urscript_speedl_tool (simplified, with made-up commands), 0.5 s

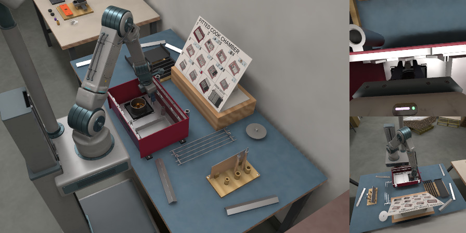R -125 1188 1226, 15 98 8, 50 -1 -86, 27. Base. Camera 1252, 0 74 68, 100 0 0

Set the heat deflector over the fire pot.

speedl(in_tool([0.040, 0.049, -0.176, -0.01, 0.02, 0.02]), a=5)
rq_move(165)
set_base([0.000, 0.000, 0.000])
